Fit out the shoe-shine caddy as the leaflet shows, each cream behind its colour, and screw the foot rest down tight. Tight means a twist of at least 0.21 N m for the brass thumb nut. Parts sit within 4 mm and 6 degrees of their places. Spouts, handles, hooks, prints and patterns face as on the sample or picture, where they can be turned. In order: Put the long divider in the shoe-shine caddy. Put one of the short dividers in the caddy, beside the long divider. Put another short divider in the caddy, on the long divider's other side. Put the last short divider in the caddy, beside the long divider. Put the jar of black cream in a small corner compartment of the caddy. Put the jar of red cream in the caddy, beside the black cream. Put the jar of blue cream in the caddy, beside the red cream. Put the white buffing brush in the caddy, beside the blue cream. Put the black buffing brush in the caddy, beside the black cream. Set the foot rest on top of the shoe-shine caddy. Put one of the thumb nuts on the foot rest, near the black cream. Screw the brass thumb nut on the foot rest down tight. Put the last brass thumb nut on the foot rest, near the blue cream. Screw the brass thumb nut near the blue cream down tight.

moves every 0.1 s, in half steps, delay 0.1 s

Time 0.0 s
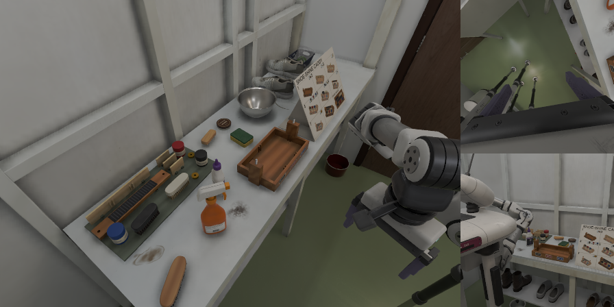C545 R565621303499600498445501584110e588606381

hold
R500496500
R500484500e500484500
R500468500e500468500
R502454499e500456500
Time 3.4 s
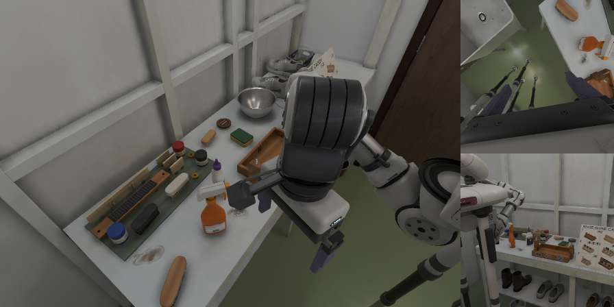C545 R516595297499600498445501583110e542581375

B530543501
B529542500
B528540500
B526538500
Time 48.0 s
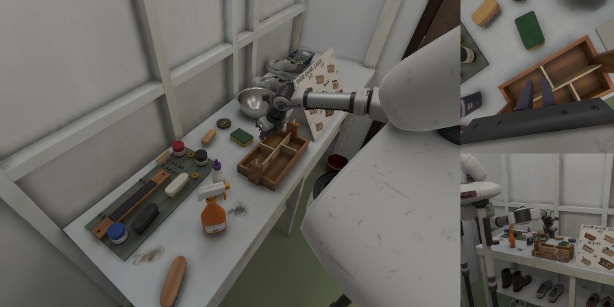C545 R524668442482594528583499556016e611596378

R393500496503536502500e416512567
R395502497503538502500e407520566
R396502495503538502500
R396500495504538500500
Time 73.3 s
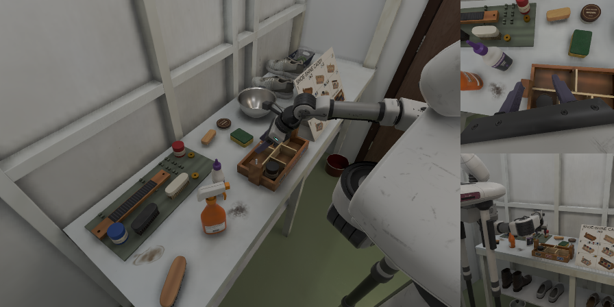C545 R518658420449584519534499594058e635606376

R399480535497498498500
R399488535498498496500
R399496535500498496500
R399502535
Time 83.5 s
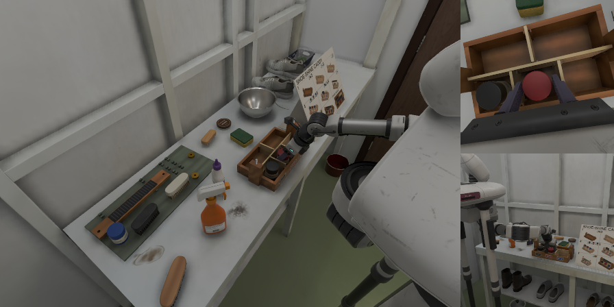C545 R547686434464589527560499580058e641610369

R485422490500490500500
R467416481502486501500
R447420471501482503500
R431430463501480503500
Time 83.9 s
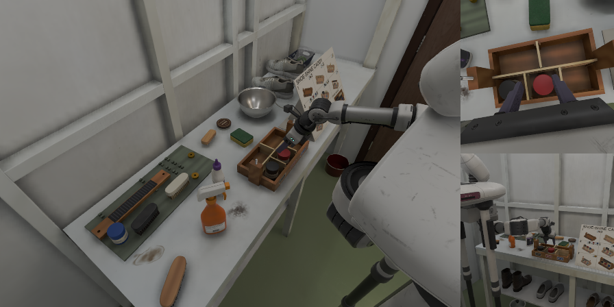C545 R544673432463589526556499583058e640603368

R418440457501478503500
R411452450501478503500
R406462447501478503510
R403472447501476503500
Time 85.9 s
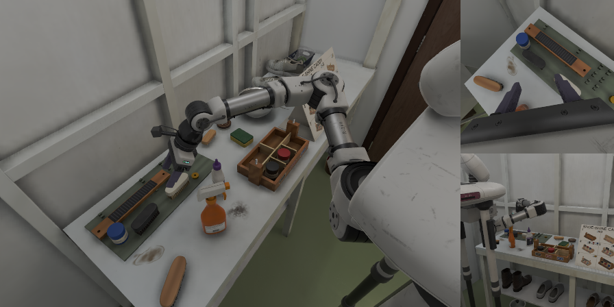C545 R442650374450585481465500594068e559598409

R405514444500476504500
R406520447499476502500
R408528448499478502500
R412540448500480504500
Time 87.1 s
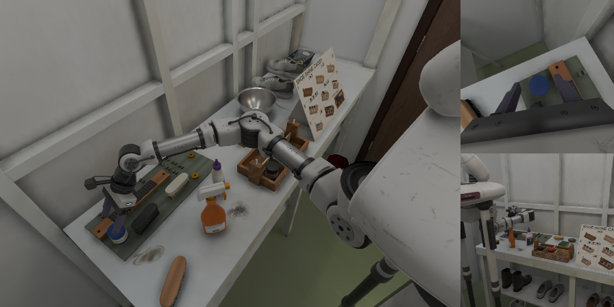C545 R401673349458582461432500573068e513622396

hold
R500500500
R500500500
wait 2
R499518497502498501500
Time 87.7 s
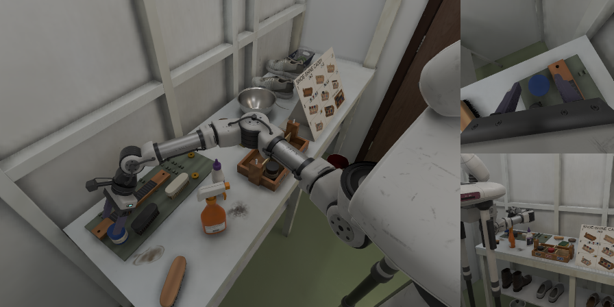C545 R401675349458582461432500573068e513623396

R498536496
R498546496
R499544497
R499538497
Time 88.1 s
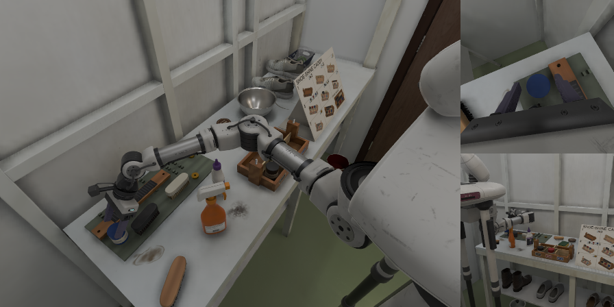C545 R400681348458582461431499573068e512626396

R499530497
R500520500
hold
hold
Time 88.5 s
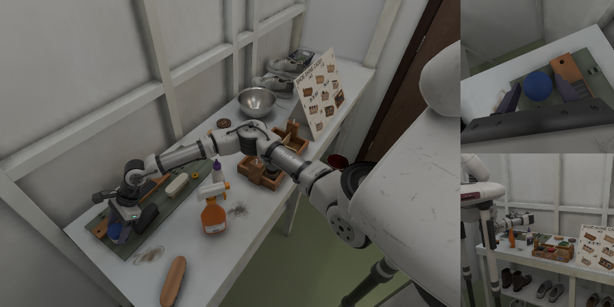C545 R400687348458582461431499573068e512629395

R500498500500498500460
R500498500500498500460
R500500500500500500460
hold
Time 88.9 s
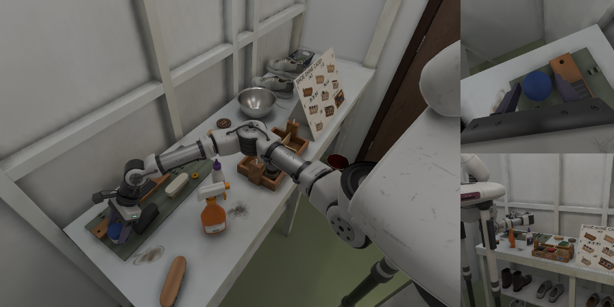C545 R400687348458582461431499572068e512629395

hold
R500500500500500500460
R500500500500500500490
R500500500500500500490
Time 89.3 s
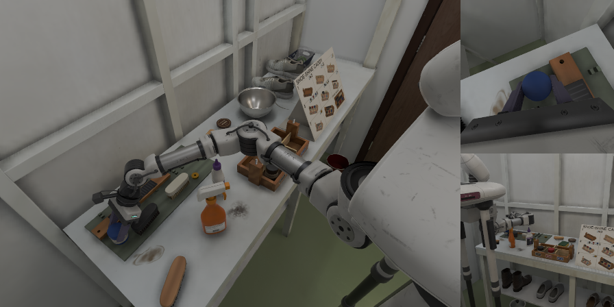C545 R400687348458582461431499572050e512629395

R500500500500500500490
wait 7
R500482500
R500460500
R502434504500504500500
R508420505500508500500
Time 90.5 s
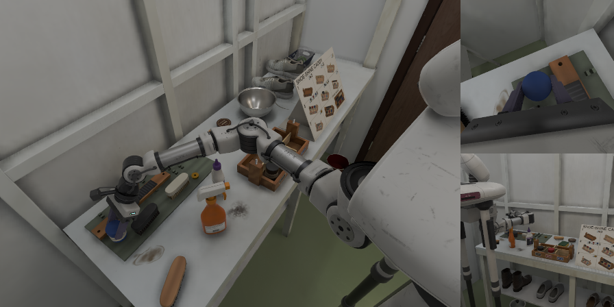C545 R400683348458582461431499572050e512627396

R519410515500512500500
R531410522500516500500
R546416532500518500500
R559426541500520500500
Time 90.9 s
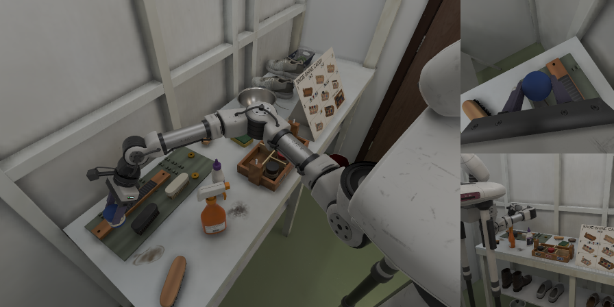C545 R405663351454582466439499579050e517616399

R571438548499522502500
R578448553499522502500
R583458556498522499500
R585464557499522497500
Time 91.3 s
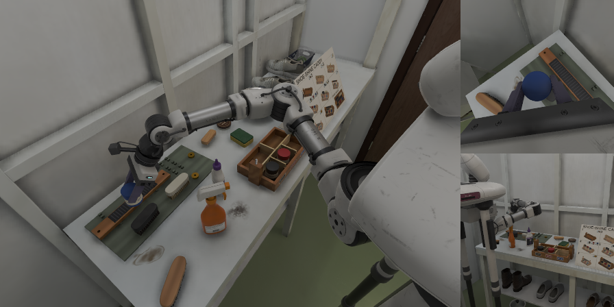C545 R421651362448582474453498588050e535605406

R586470558500524500500
R588474559500526500500
R590480560500526500500e608466498
R590482560498526499500
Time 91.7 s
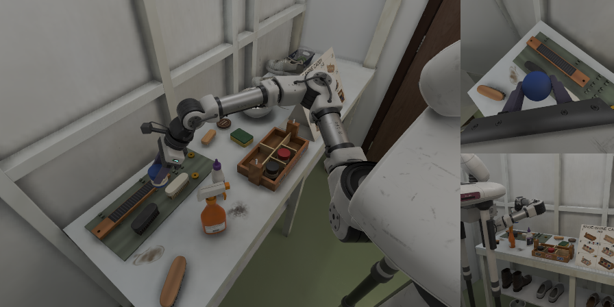C545 R440645375445582484470499595050e557597409

R591486561498526499500
R591488561500526500500
R591492561500526500500e601518487
R591492561500528500500e598528485
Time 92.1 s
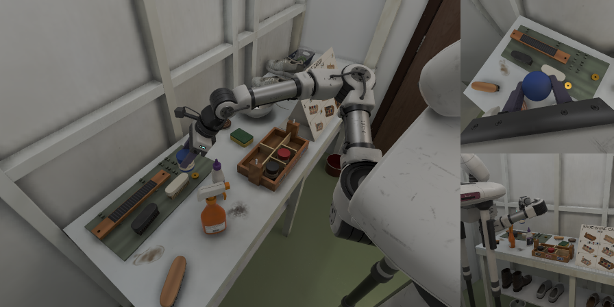C545 R459642388443582495489499599050e580592406

R591496561500528500500
R593496562501528498500
R593496562500528500500
R591498561498528499500
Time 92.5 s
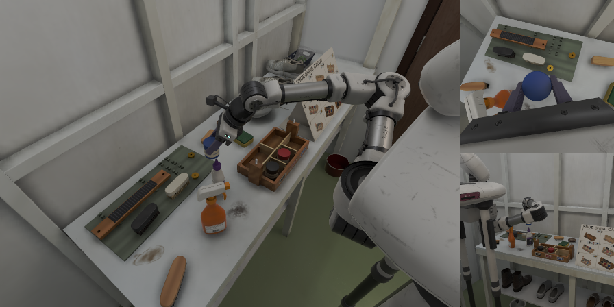C545 R479641401443582507510499599050e602596400

R591500561498526499500
R594502561501526498500
R594504561500528500500
R594504561500528500500
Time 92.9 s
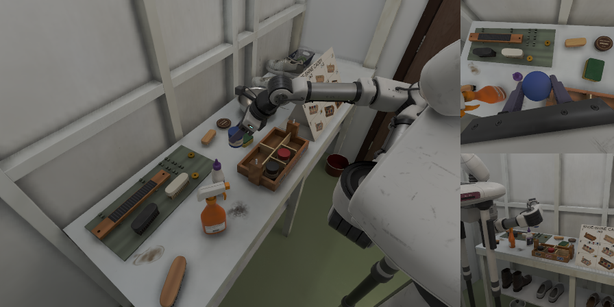C545 R499641414446582518530499595050e619597390

R594506561500526500500
R593508559501526498500
R593512560501526498500
R593516559500526500500
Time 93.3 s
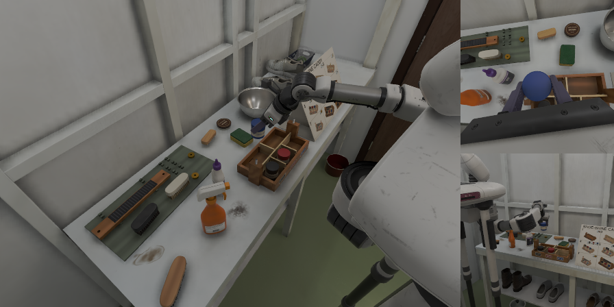C545 R519643427450582528548499588050e632600378

R593520560500524500500
R593524560500524500500
R591530558500524500500
R587538553501522498500
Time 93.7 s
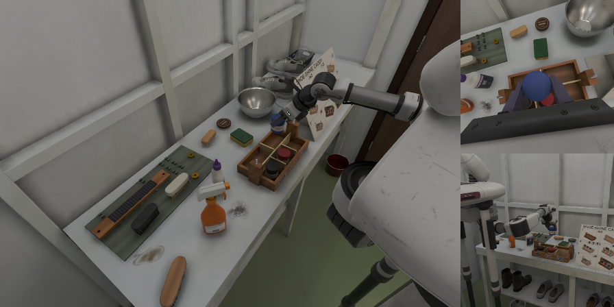C545 R539648440456582537563499577050e640604369

R582548550501520498500
R572558547500520500500
R556568536500518500500
R540570523500516500500
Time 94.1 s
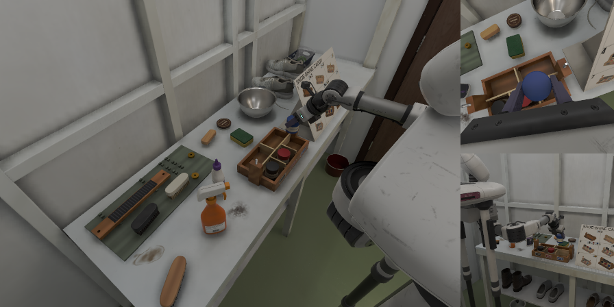C545 R556659451462582543574499567050e644610363

R521558511500512500500
R508542505500508500500
R503528502
R500518500
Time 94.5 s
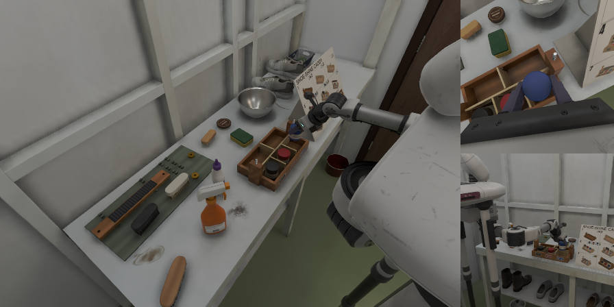C545 R560670453465582546579499561050e646615363

hold
hold
hold
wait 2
R500516500499500497500
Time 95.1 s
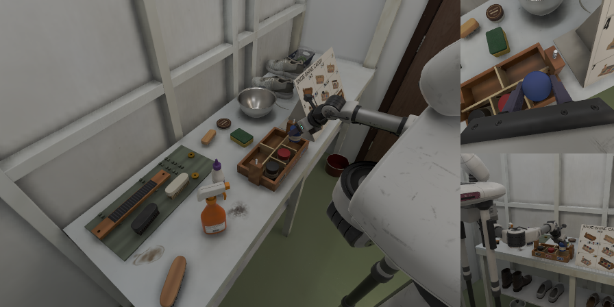C545 R560672453465582546579499561050e646616363

R501532498
R501544498498502499500
R501548498
R500544500
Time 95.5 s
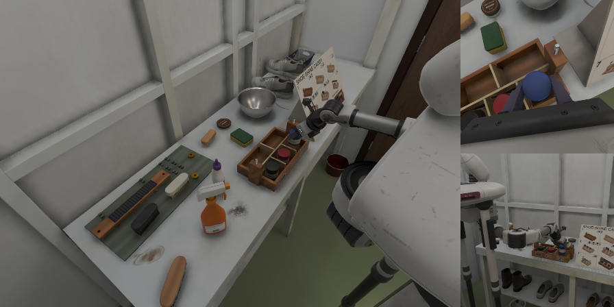C545 R560678453467583545579499561050e645619364

R500536500
R500528500
R499522497
hold
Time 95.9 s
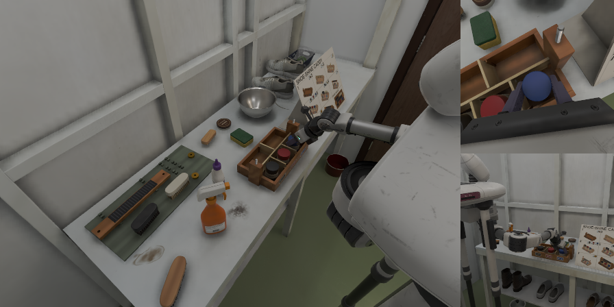C545 R560686453467583545580499560050e645623365

R500502500
hold
hold
R500502500500500500510
R500502500500500500508
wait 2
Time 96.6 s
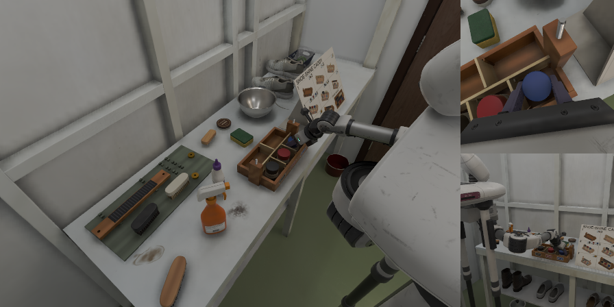C545 R560687453467583545580499561050e645624364

hold
hold
hold
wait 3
R500480500
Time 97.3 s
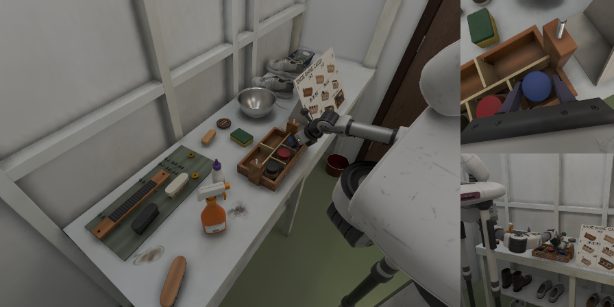C545 R560688453467583545580499561058e645624365

R498460499
R493438496500506500500
R483424494500512500500
R462418485500516500500e489442514
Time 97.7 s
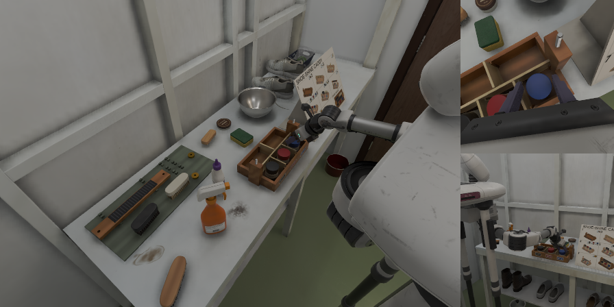C545 R560680453467583546581499559058e645620364

R442422475500518500500
R427434470500520500500
R417446466500522500496
R412458463500524500500
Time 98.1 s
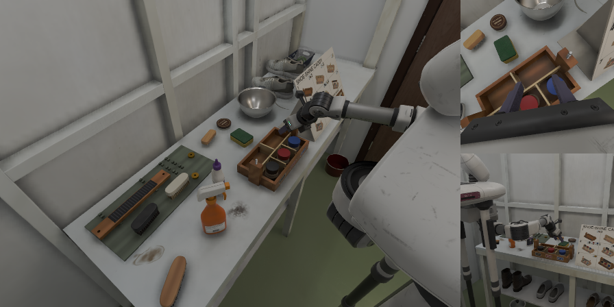C545 R549663448474582550588499548058e641608370

R409464460500524500500
R407470459500526500500
R407476459499526502500e408454569
R406480458499526502500e396462569
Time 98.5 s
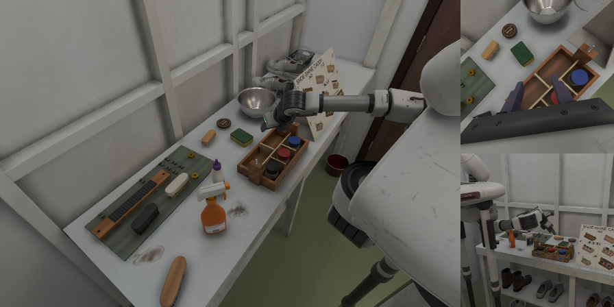C545 R529655439484582554595498531054e627599384

R407482457500528500500e389496576
R406484458500528500500e380504572
R406486458500528500500
R405488456500528500500
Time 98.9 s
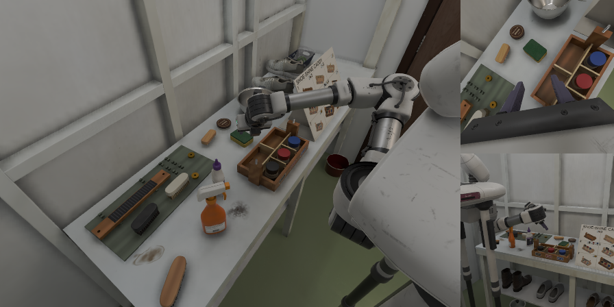C545 R509651430494582557599499512054e603595399

R405490456500528500500
R404492457500526500500
R404494457500526500500
R405500456500526500500
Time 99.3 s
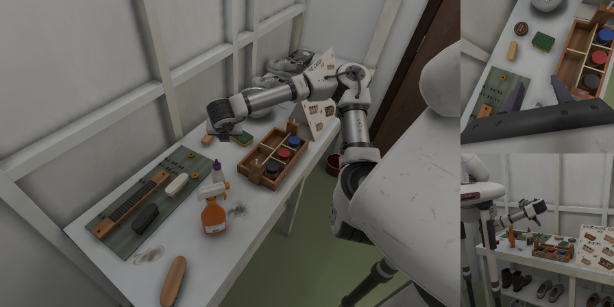C545 R489649421506582557600499491054e574591406

R403504454500526500500e366496487
R403510454500526500500e369500478
R405516456500526500500
R407526457500524500500
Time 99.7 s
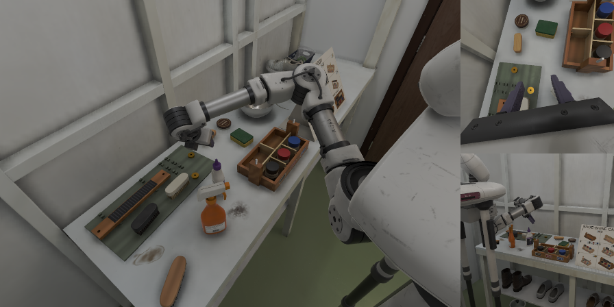C545 R468649411517582555596499471054e545591404

R413536458500522500500
R424552463500520500500e403534462
R435564468500518500500e418532461
R453572477502516501500e435526465
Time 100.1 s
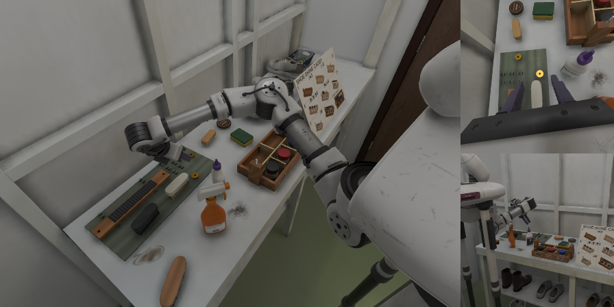C545 R449657402527582551589499455054e520597397

R469574485502514501500e452528474
R484560492499512502500e471528486
R492544495499508502500
R497528498
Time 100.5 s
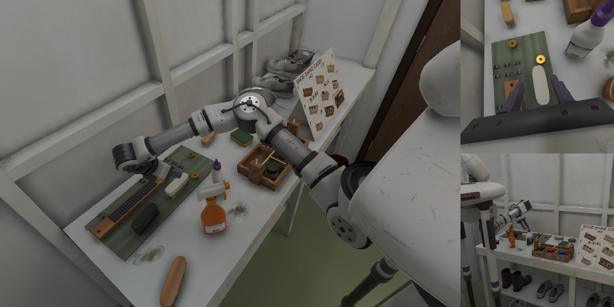C545 R442671399532582548583499445054e509604391

R500518500
R502508501
hold
hold
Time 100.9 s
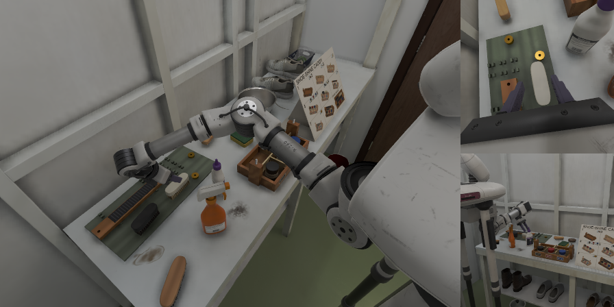C545 R441676398533582547583500444054e508606391

hold
hold
R503516502
R507534504
R507542504
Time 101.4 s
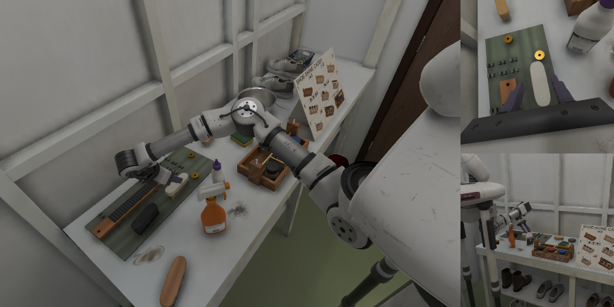C545 R442678399532582547583500444054e508607391

R506540502
R503534499
R502528501
R500518500
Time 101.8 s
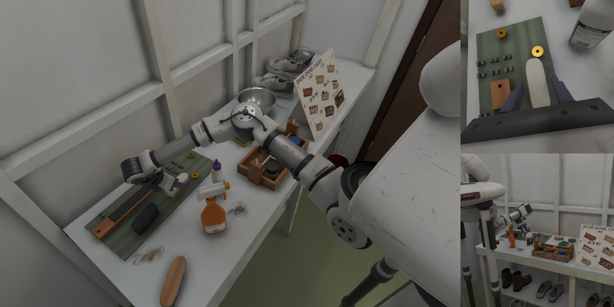C545 R443686399533582547583500444054e508611392

hold
hold
R500498500499500502460
R500500500499500502460
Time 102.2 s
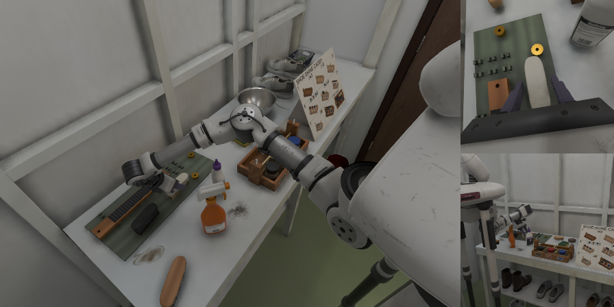C545 R443687399532582547583500444054e508612392

R500500500500500500460
R500500500500500500460
R500500500500500500490
R500500500500500500490
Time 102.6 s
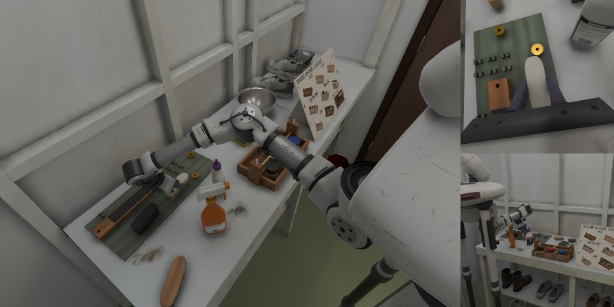C545 R443687399532582547583500444037e508612392

R500500500500500500490
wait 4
R500482500
R502460501
R505438503
R510424506
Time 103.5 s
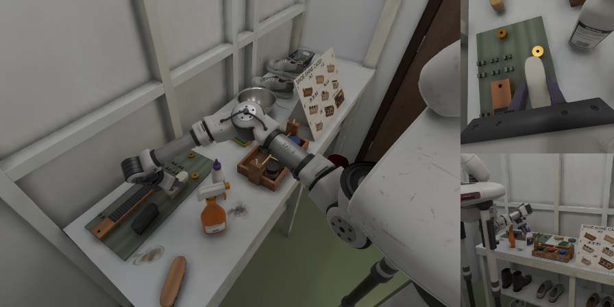C545 R443683399532582547583500444037e509610392

R527418517
R544420528501502498500
R562430540
R573442545
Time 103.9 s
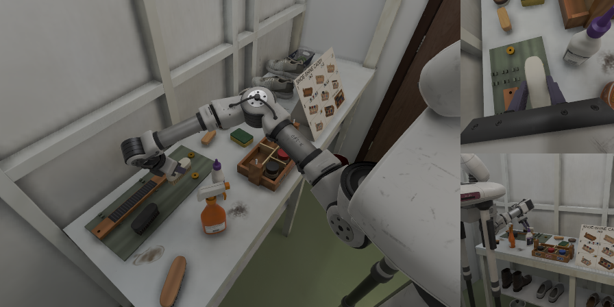C545 R449667403532582547583500444037e516599395

R584454551
R588464552
R590474553498502499500
R590482556
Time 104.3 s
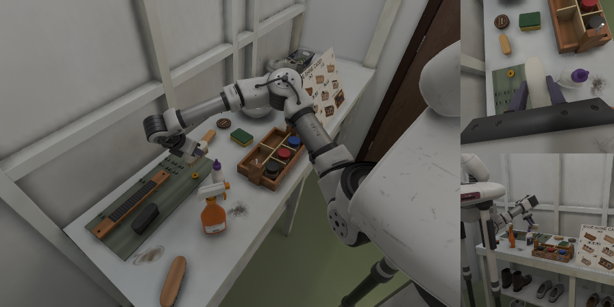C545 R463657412532582547582500443037e534590401

R592486557500502500500
R593490555
R593494555e596506514
R593496555500502500500e596524517
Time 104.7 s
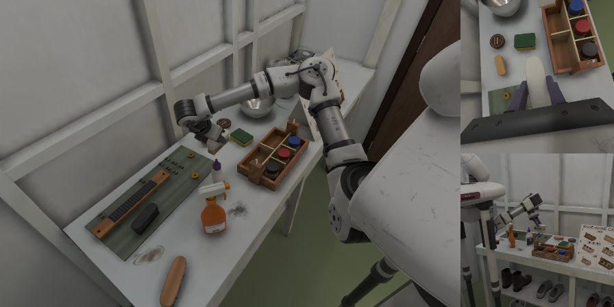C545 R486653425533582547582500443037e555585404

R592500557e591516506
R592500557501502498500
R593502555
R591504554e586516491
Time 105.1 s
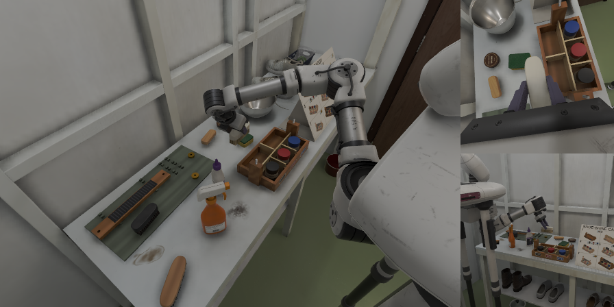C545 R505653437534582546581499442037e575587405

R592510557500502500500e587536494
R593516555e581530488
R590524553
R585532550
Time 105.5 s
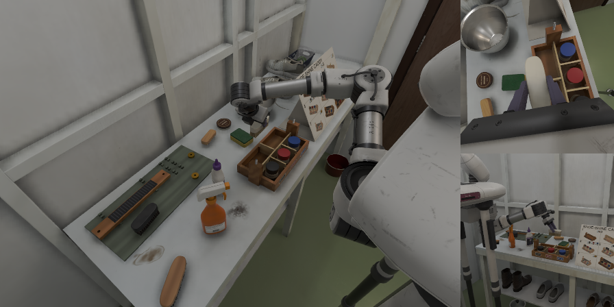C545 R523655448534582546581499441037e593592403

R573544542
R555552533
R530548519
R513538509500502500500
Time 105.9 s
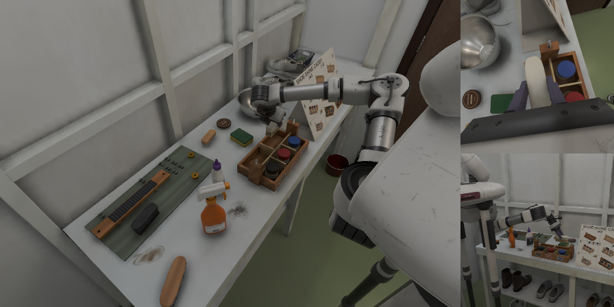C545 R541664459535582546581499441037e603597400

R503528502
R502518501
hold
hold
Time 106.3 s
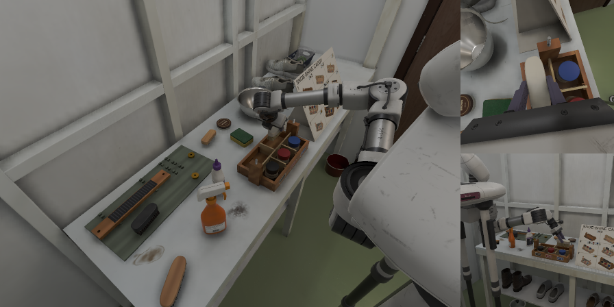C545 R543671460535582545580499440037e604600401

R498500499
hold
hold
hold
R500516500
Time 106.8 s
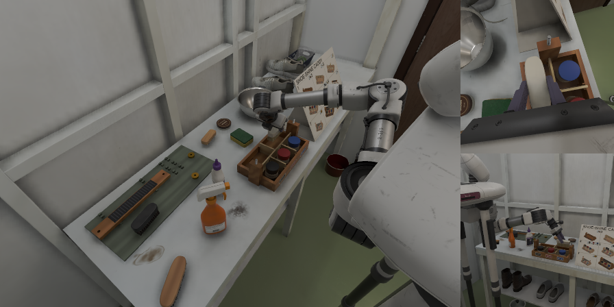C545 R543671460535582545580499440037e604600401

R498532499502500501500
R497546501
R497550501
R500546500
